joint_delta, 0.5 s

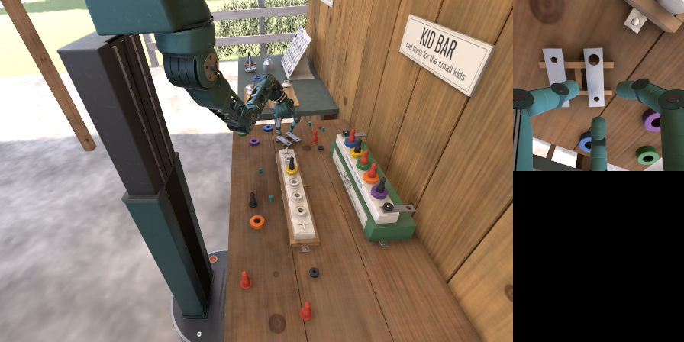R joints -70 34 70 -35 -85 -119, 318 459 75, -1 0 -100, -100 -9 1, 48, tips 0 -33 151, 27 16 151, -28 16 151. Torso joints 754. Base. Camera 271 -649 747, -6 77 -64, 100 4 -5

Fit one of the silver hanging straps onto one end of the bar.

R522432607641617212506t500498501i503502501m497501501 B500500500
